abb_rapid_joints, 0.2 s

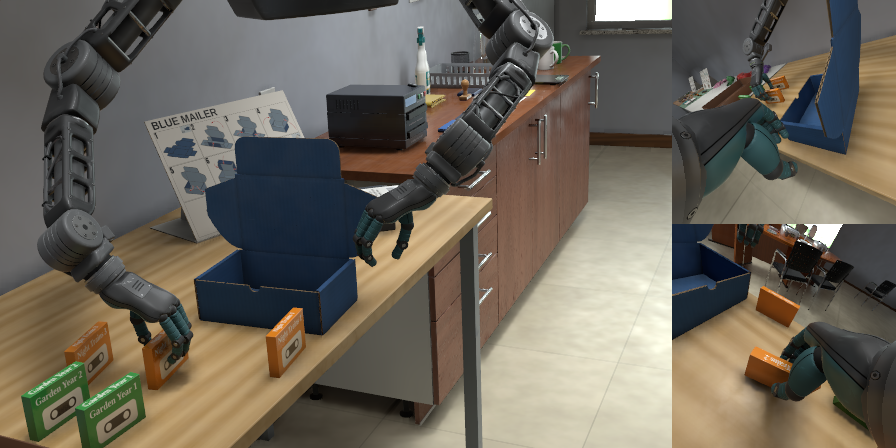R joints -3 51 -15 60 106 -57 -83, 366 -498 48, -14 13 -98, 71 70 -1, 32, tips 15 23 125, 21 70 126, 4 70 125, -12 71 122. L joints 43 11 -80 68 93 -48 -58, 393 -116 123, -19 -13 -97, 10 98 -15, 40, tips 15 -19 124, 21 -74 125, 4 -74 125, -13 -75 122. Torso joints 573. Base. Camera 1626 -815 644, -85 43 -31, 47 88 -7
T_ROB_R: MoveAbsJ [-3.1,51.3,-14.8,60.4,105.7,-56.8,-83.1], vmax, fine, tool0;
T_ROB_R: g_MoveTo 32.4;
T_ROB_R: Set_thumb [14.6,22.9,124.6];
T_ROB_R: Set_index [21.5,70.4,125.7];
T_ROB_R: Set_middle [4.2,70.3,125.4];
T_ROB_R: Set_ring [-12.0,70.9,121.6];
T_ROB_L: MoveAbsJ [43.5,11.5,-80.3,68.4,93.1,-48.1,-57.8], vmax, fine, tool0;
T_ROB_L: g_MoveTo 40.3;
T_ROB_L: Set_thumb [14.8,-18.9,124.1];
T_ROB_L: Set_index [21.1,-74.5,125.0];
T_ROB_L: Set_middle [4.4,-74.1,124.9];
T_ROB_L: Set_ring [-12.6,-74.8,121.7];
Set_torso [573.5];
Set_base [0.0,0.0,0.0];

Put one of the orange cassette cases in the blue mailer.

T_ROB_R: MoveAbsJ [-3.3,51.4,-14.8,60.6,105.6,-56.6,-83.0], vmax, fine, tool0;
T_ROB_R: g_MoveTo 32.5;
T_ROB_R: Set_thumb [14.6,23.1,124.6];
T_ROB_R: Set_ring [-12.1,71.6,121.6];
T_ROB_L: g_MoveTo 40.8;
T_ROB_L: Set_thumb [14.8,-19.3,123.7];
T_ROB_L: Set_index [21.4,-74.8,124.9];
T_ROB_L: Set_middle [4.8,-74.2,124.9];
T_ROB_L: Set_ring [-12.6,-75.1,121.9];
